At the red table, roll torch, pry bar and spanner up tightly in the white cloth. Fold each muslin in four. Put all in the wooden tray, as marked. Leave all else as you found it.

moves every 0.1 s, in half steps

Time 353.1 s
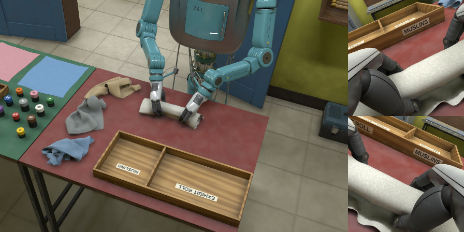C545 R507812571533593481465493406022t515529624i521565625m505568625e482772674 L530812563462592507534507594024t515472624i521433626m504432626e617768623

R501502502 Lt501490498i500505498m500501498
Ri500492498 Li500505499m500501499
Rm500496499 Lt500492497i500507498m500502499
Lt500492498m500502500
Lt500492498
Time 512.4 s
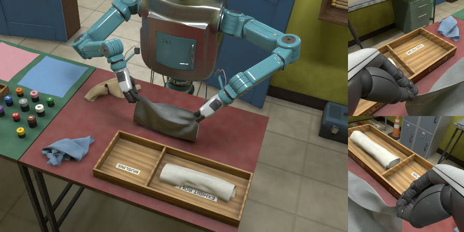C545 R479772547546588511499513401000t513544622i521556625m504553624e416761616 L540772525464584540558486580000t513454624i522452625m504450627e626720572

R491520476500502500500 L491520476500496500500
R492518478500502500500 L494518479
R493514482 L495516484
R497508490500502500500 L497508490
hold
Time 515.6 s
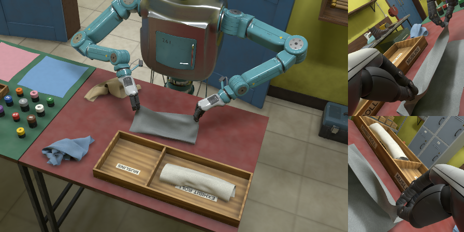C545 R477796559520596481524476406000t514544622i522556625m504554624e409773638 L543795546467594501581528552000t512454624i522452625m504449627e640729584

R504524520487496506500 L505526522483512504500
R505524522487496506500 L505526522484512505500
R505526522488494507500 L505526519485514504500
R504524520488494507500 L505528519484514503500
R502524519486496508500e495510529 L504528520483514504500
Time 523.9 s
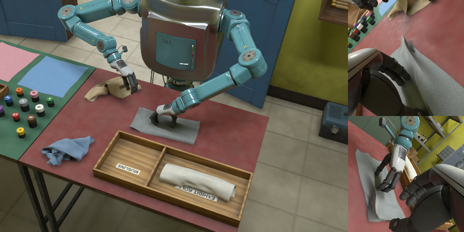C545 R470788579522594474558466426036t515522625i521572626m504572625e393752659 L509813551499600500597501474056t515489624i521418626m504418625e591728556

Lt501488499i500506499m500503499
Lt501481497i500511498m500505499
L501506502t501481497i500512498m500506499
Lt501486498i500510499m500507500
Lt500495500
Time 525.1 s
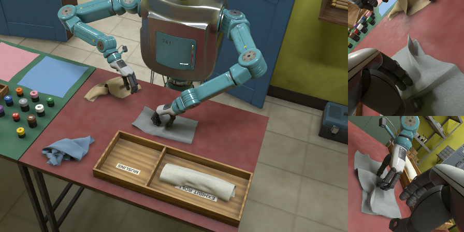C545 R470788579522594474558466426036t515522625i521572626m504572625e393752659 L509813551499600500597501474028t515473624i521431625m505429625e591728556

Lt500509501m500496501
L503508500t500509500i500495500
Lt500509500m499497500
L503506500t500507500
Lt500501500i500501500m499500500
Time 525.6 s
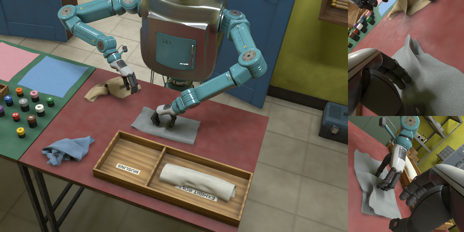C545 R470788579522594474558466426036t515522625i521572626m504572625e393752659 L509813551499600500597501474041t515482624i521426625m504426625e591728556

Lt501495500i500502500m500502500
L503508500t501488498i500506499m500504499
Lt501481497i500510498m501506499
Lt501483496i500510498
Lt501488498i500508499m500505500
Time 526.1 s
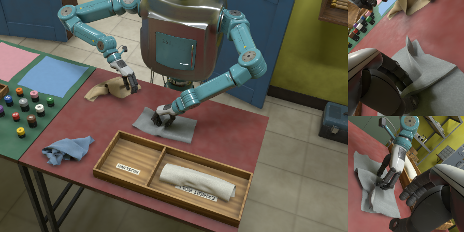C545 R470788579522594474558466426036t515522625i521572626m504572625e393752659 L509813551499600500597501474015t516464621i521436623m505432624e591728556

Li500505500m500504500
Lt500498500i500503500
L500506500i500503500m500503500
Lt500500501
L503508500t500499500
Lt500496500i500503500m500502500
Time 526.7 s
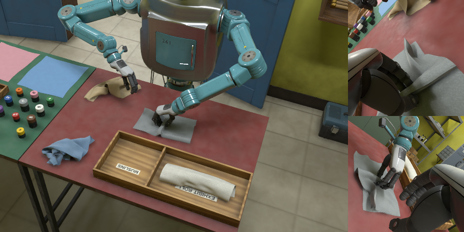C545 R470788579522594474558466426036t515522625i521572626m504572625e393752659 L509813552499600500597501474012t516464622i521438624m504436624e591728556

Lt501494499i500504500m500503500
Lt501491498i500506499m500504500
L503508500t501490497i500508498m500505499
L503506500t501490497i500508498m500505499
L503506500t501491497m500504499
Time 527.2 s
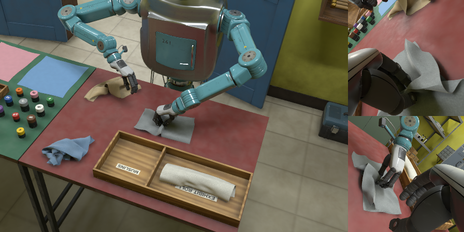C545 R470788579522594474558466426036t515522625i521572626m504572625e393752659 L509813551499600500597501474003t516460622i521442624m504441624e591728556

Lt501491497i499506498
Lt501490497i499506498m500504499
L500508500i499507498
Li500507498
Lt501490496m500504499
L502506499i500508498
Lt501489496m500504499
Lm500504499
L501508502m500505499
Lt501488496i500508497
hold
L501506502
hold
Lm501505498
Li499509497
hold
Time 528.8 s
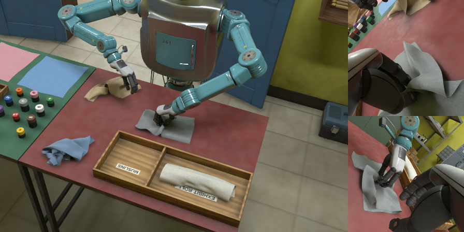C545 R470788579522594474558466426036t515522625i521572626m504572625e393752659 L509813551500600500597501474001t516459622i521444625m505443625e591728556

hold
Lt501487495
L500498500
L500496500
L500492500
L500484500
L500476500
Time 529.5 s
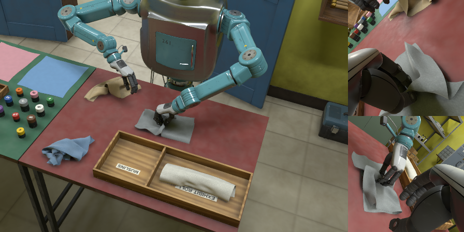C545 R470788579522594474558466426036t515522625i521572626m504572625e393752659 L509811551500600500597500474000t516459622i521444625m505444624e591726556

L500474500
L500474500499498498500
L500474500
L500474500
L500472500
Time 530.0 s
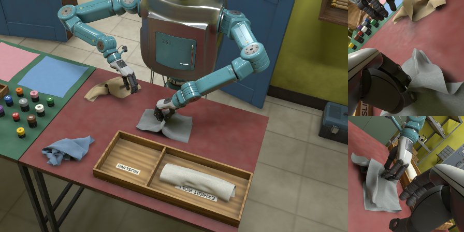C545 R470788579522594474558466426036t515522625i521572626m504572625e393752659 L509804551500600500597500475000t516459622i521444625m505444624e592721556

L500468500
L500464500
L500460500
L500460500
L500458500
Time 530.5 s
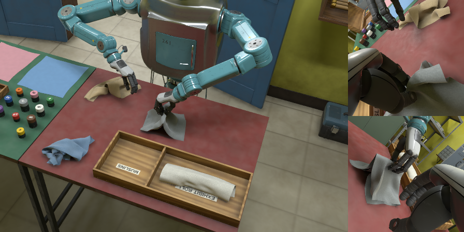C545 R470788579522594474558466426036t515522625i521572626m504572625e393752659 L509794551500600500597500475000t516459622i521444625m505444624e594716557

L500458500
L500456500
L500456500
L500458500
L499458498
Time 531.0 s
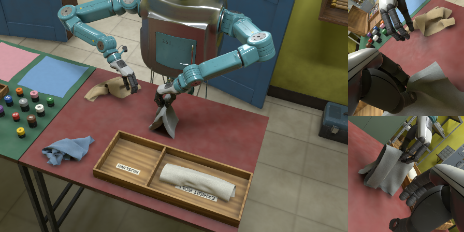C545 R470788579522594474558466426036t515522625i521572626m504572625e393752659 L509783551500600500597500475000t516459622i521444625m505444624e596710559

L500458500
L500458500
L500464500
L500470500
L500480500
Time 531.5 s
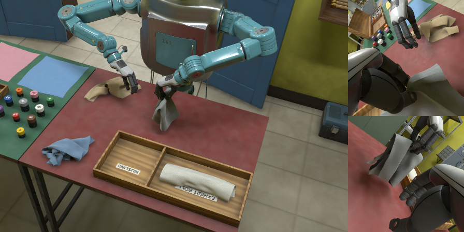C545 R470788579522594474558466426036t515522625i521572626m504572625e393752659 L509773551500600500597500475000t516459622i521444625m505444624e598705561

L500490500
hold
hold
hold
hold
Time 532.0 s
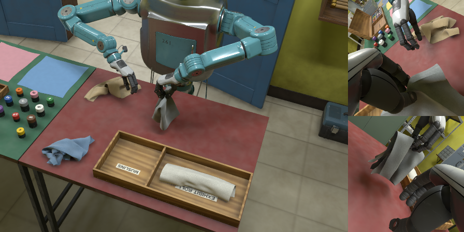C545 R470788579522594474558466426036t515522625i521572626m504572625e393752659 L509772551501600500597499475000t516459622i521444625m505444624e598705561

hold
hold
hold
hold
hold
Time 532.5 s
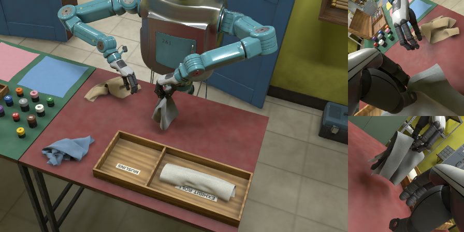C545 R470788579522594474558466426036t515522625i521572626m504572625e393752659 L509772551501600500597499475000t516459622i521444625m505444624e598705561

hold
hold
hold
hold
hold
L498498494500496503500
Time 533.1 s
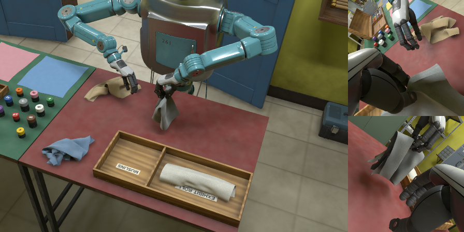C545 R470788579522594474558466426036t515522625i521572626m504572625e393752659 L509772551501600500597499475000t516459622i521444625m505444624e598705561

L493496488499490506500
L492494483499482508500
L491494482499478511500
L491492482497476513500
L489492480497476513500
